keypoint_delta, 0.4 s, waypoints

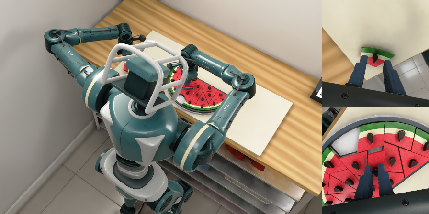R 122 1450 1077, -1 100 0, -38 0 93, 11. L -159 1457 1205, 1 100 -1, 17 -1 -98, 30. Base. Camera 1521, 0 84 54, 100 0 0

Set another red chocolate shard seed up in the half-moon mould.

R499520498497501505501501496 L499521500 B499499500
